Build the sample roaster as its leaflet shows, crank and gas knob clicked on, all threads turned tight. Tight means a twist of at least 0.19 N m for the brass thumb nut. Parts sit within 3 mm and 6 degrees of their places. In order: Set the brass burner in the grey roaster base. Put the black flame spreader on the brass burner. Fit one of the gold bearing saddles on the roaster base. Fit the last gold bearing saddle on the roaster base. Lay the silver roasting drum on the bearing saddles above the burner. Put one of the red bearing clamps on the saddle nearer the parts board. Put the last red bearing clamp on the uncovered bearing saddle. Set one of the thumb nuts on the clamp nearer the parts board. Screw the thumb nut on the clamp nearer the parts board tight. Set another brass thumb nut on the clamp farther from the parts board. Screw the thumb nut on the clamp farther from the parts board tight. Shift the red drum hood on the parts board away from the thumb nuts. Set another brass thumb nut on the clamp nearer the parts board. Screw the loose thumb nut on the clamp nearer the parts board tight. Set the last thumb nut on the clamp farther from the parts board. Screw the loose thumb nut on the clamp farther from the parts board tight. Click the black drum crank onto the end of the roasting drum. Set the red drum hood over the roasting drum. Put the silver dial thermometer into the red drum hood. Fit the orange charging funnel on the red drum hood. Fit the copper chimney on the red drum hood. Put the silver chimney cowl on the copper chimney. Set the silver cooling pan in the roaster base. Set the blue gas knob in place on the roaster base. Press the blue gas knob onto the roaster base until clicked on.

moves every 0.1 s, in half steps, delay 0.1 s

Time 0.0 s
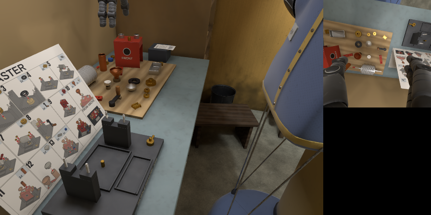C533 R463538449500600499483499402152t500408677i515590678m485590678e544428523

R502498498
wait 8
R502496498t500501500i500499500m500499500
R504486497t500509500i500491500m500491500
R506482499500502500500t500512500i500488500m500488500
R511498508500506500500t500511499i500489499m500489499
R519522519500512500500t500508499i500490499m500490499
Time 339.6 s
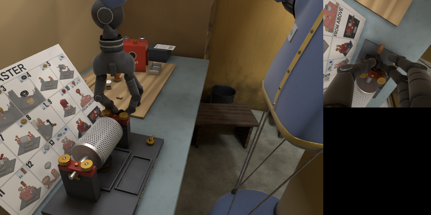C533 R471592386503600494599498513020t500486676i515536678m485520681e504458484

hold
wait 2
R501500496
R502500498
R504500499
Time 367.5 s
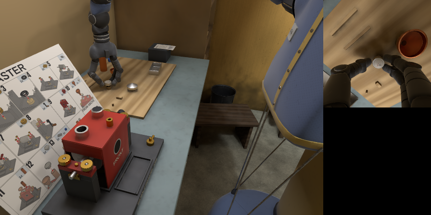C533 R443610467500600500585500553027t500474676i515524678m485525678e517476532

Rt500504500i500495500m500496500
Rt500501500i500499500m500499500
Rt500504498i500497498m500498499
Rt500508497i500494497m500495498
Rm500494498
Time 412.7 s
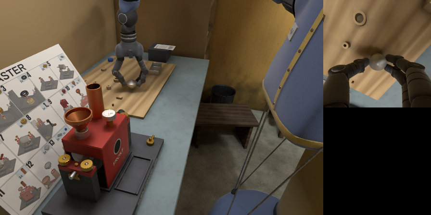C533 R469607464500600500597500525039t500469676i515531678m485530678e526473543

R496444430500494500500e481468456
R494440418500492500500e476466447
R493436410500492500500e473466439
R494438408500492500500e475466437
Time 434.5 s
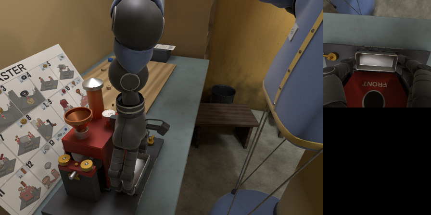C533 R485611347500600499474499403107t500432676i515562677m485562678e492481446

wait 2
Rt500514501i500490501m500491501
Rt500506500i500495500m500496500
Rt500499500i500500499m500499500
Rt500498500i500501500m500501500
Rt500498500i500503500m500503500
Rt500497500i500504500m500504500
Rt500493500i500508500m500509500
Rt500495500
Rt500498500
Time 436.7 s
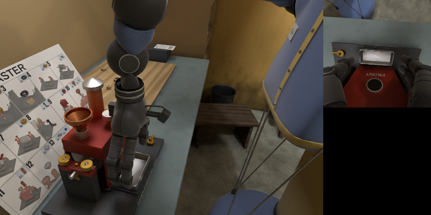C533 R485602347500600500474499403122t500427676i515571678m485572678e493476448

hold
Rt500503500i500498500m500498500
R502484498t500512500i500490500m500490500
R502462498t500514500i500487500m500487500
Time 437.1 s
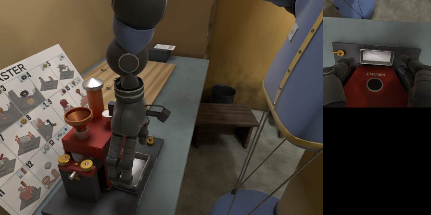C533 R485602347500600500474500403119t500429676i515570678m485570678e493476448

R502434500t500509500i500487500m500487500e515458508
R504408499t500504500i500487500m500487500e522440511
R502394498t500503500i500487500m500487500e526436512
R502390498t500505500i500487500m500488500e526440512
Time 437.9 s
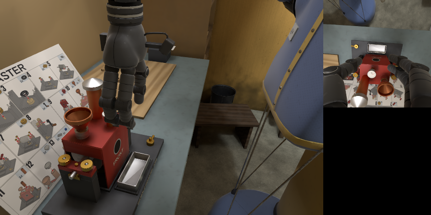C533 R485562347499600499474499403066t500449676i515538678m485539678e503453452

R495398523502504500500t500512500i500496500m500495500e547424519
R488410542502506500500t500512500i500496500m500496500e571400526
R484432567500510500500t500501500i500499500m500499500e564416547
R479462588500512500500t500511497i500489498m500489498e535460574
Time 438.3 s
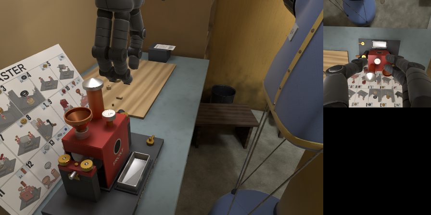C533 R484542354499600500471500404044t500464677i515530678m485531678e514435456

R472494599500514500500t500504500i500499500m500499500e509498586
R470516601500514500500t500504501i500501501e499514587
R474528599500512500500t500506499i500497499m500496499e498520583
R476530597500512500500t500501501i500502501m500502501e500522581
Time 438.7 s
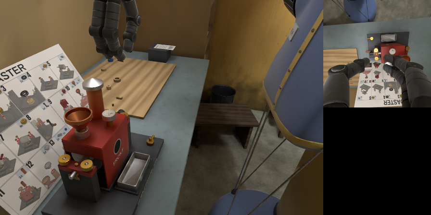C533 R477542376499600499461499408036t500469676i515527678m485528678e519431474

R478532594502514500500m500502501e499526577
R476530595502514500500t500497501e501526575
R474530595500514500500t500499500e505526574
R474532597500514500500e509526573
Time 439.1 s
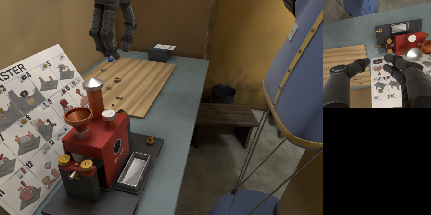C533 R472549397499600499452498412036t500470677i515529678m485528678e520436492

R476532597502512502500
R476530595502512502500
R476530595500514500500e512528567
R476530595500514500500e516526564
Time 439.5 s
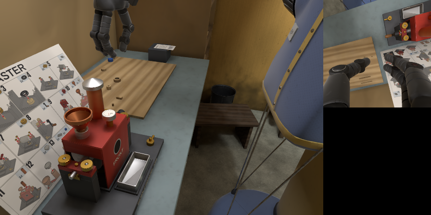C533 R465557421499600498443498418036t500470677i515529678m485529678e523443512

R476530595502514502500e515528562
R476532595502514502500e515530558
R474532595500512502500e517530558
R474530595500512500500e518530556
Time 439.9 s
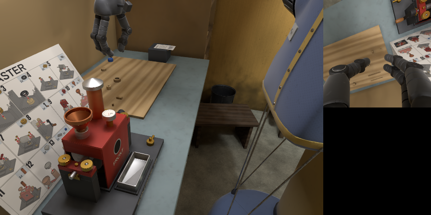C533 R459565443499600498435498424036t500470677i515529678m485529678e527449526

R476528595502514500500e518530552
R476530597502514502500e517532550
R474530595502514502500e517530548
R476532595500514502500e517532546
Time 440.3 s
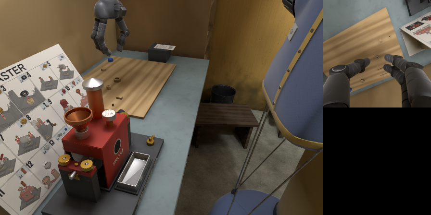C533 R454571462498600499428498431036t500470677i515529678m485529678e531453534

R474530595500514502500e516530542
R476530595502512502500e514538542
R474530595502512502500e510548543
R474530595500514500500e510546539
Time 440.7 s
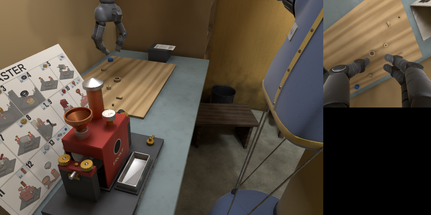C533 R448578483498600499422498438036t500470677i515529678m485529678e535460544

R474528595500514500500e511536533
R476530595502512502500e510530527
R476530595502512502500e507530523
R474530595500514502500e505532521
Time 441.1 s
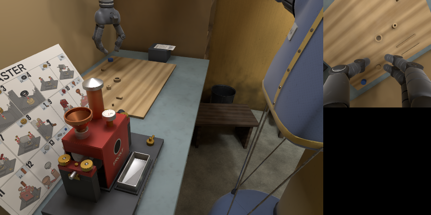C533 R441586507498600498415497447036t500470677i515529678m485529678e538469553

R474530595500514502500e503532520
R476530595502514502500e500532516
R476530595502514502500e496536513
R476532595502512502500e493536509
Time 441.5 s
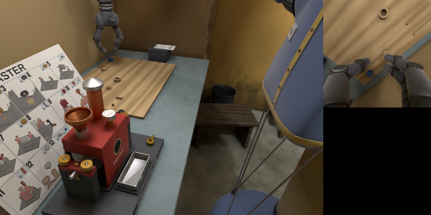C533 R435594529498600498410497457036t500470677i515529678m485529678e539475556

R476532586502512502500
R479530574502510502500e489550510
R484528557502508502500e490554512
R490526542500506502500
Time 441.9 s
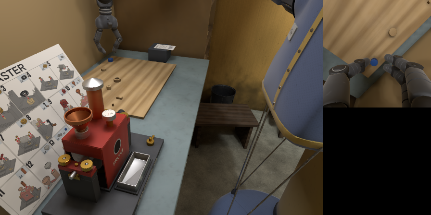C533 R430601546498600499407497464036t500470677i515529678m485529678e537484559

R493524523500504502500
R499524508
R500514500
R502504498
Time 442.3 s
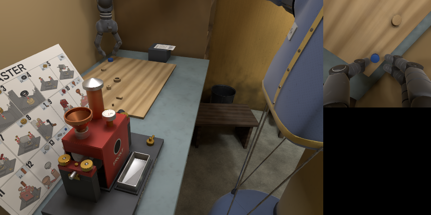C533 R429607550497600499406497465036t500470677i515529678m485529678e537488559

hold
hold
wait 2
R501496496
hold
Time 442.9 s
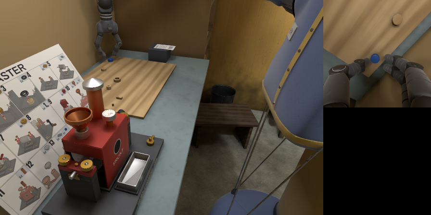C533 R429607550497600499406496465036t500470677i515529678m485529678e537488559

hold
hold
R506504501
R511514504
R511518506
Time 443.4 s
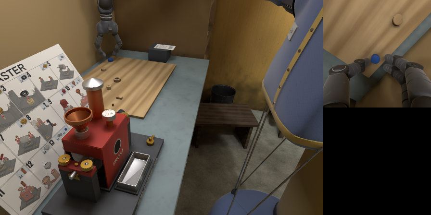C533 R429608550497600499406497465036t500470677i515529678m485529678e537488560

R507518503
R504514499
R502512498
R502508498
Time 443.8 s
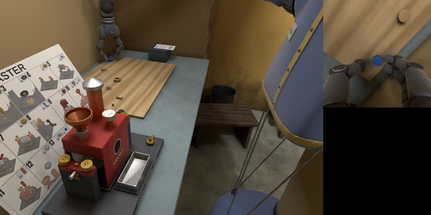C533 R430612551497600499406496465036t500470677i515529678m485529678e538491561

R502506498
hold
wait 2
Rt500504500i500495500m500495500
Rt500505500i500494500
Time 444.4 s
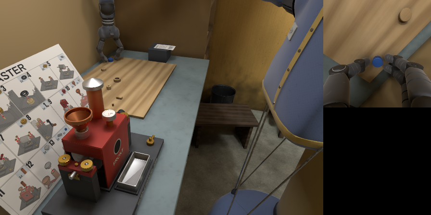C533 R430614551497600499406497465036t500470677i515529678m485529678e537492561

Rt500505500i500494500m500494500
Rt500505500i500494500m500495500
Rt500505500i500494500m500495500
Rt500505500i500494500m500494500
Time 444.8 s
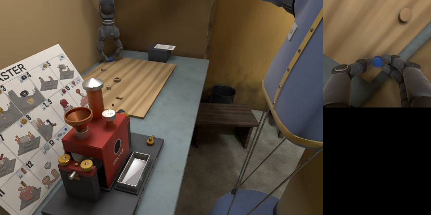C533 R430614551497600499406497465024t500475677i515522678m485522678e537492561

Rt500504499i500496499m500497499
Rt500513495i500490496m500490496
Rt500522490i500484493m500484493
Rt500524489i500482492m500482493
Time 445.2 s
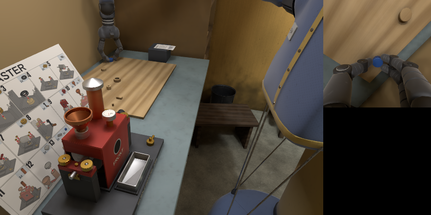C533 R430614551497600499406497465019t500478677i515518678m485520678e537492561

Rt500524490i500482493m500481493
R502494498t500523490
R502490498i500482493
R503482495
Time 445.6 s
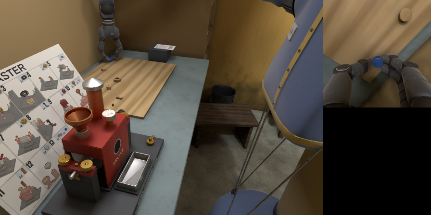C533 R430613551497600499406496465017t500479676i515518678m485520678e537492561

R505474491e495488493
R511472476500494500500
R516472457500490500500
R524476442500486500500
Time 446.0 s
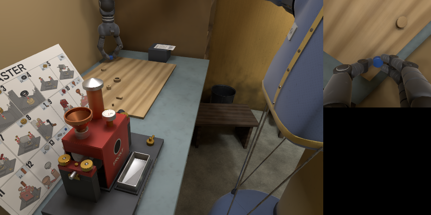C533 R432608546496600499408496462017t500479676i515518678m485520678e539488561

R530478427500482500500
R534480412500480500500e501484496
R536480402500478498500e497482490
R539482397500474498500e494482489
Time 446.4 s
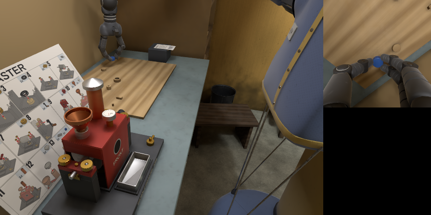C533 R438605531496600499413496450017t500479676i515518678m485520678e541485562

R539482397500474500500
R539484397500476498500
R539484397498476498500
R537482395498474498500e485486482
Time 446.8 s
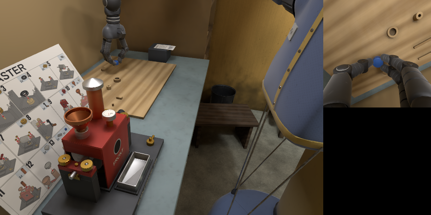C533 R446602509497600499424497435017t500479676i515518678m485520678e540480559

R539484397498474498500e480484477
R537482397500476500500e478484473
R537482397500476500500e476486471
R539484397498476498500e473488470
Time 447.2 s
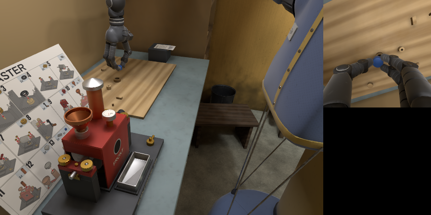C533 R454599487497600498438497422017t500479676i515518678m485519678e536476554

R539484397498474498500e471490466
R538484399498474498500e470488462
R537484397500476498500e468486458
R539484397500476500500e467486454
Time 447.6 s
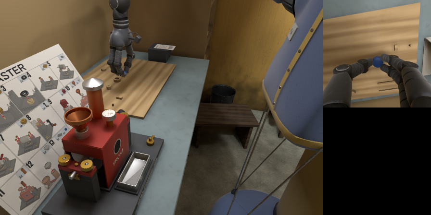C533 R462596465498600498454497411017t500479676i515518678m485519678e530472546

R539484397498476500500e467488452
R539484397498476498500e466488450
R537482397498474498500e463490443
R537484397500474500500e465486442
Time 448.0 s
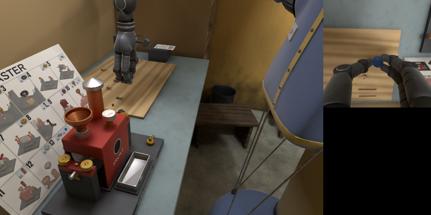C533 R471593442498600497471497404017t500479676i515518678m485519678e522468535

R537482397500476500500e464486437
R539484397500476500500e466488434
R537484397498476500500e468488432
R540484399498474498500e469488428
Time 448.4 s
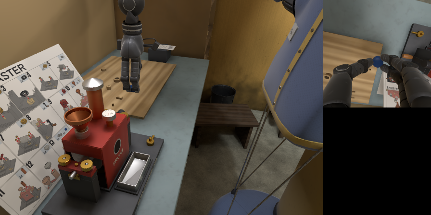C533 R479590420498600497489497401017t500479676i515518678m485519678e514464519

R539484397500474498500e469490424
R539488397500476500500e470494420
R537492397498476500500e474492419
R538504399498476500500
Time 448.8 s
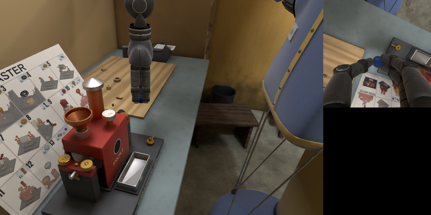C533 R487587398499600497508497400017t500479676i515518678m485519678e508460501

R536518404500476500500
R529538423500482500500
R519550449498488500500
R510552474498494500500
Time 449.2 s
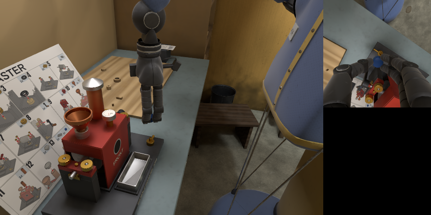C533 R494595379500600497524497403017t500479676i515518678m485519678e500464480

R505546493e484532488
R502536498e489524496
R502526498e492522499
R502514498
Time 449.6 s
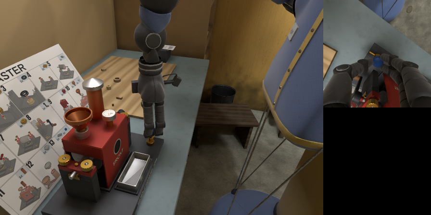C533 R495604378500600497525497403017t500479676i515518678m485519678e497470478

hold
hold
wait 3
R502500500
hold
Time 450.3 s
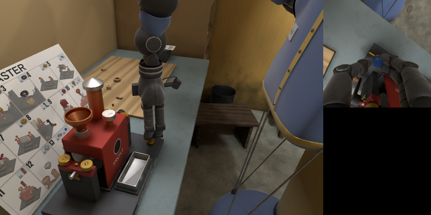C533 R495604378500600496525497403017t500479676i515518678m485519678e497470478

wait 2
R500500498t500532484i500475489m500473488
R499502496502498498500t500535481i500473487m500471486
R499504496i500472487
R502504498502500498500
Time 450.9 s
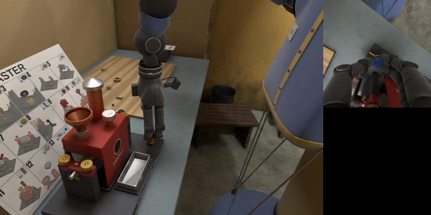C533 R494605378501600497526497403016t500480676i515518678m485519678e496471477

R502504498
R502504498m500470486
R502506498
R502506498
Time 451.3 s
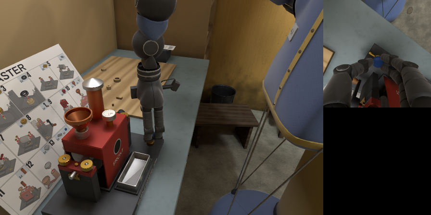C533 R494606378502600497525497403016t500480676i515518678m485519678e496472477

R500506498
R500506498
R502508498
R502508498
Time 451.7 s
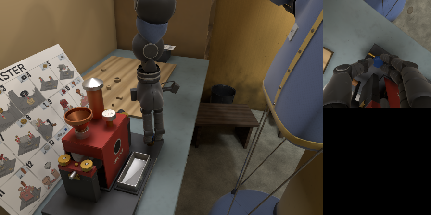C533 R494608378502600497525497403016t500480676i515518678m485519678e495473477

hold
R502500498
R502498498
hold
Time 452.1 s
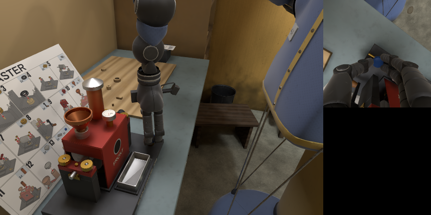C533 R494609378502600497525497403016t500480676i515518678m485519678e495474477

hold
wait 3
R502500498
R502502498
R502506498
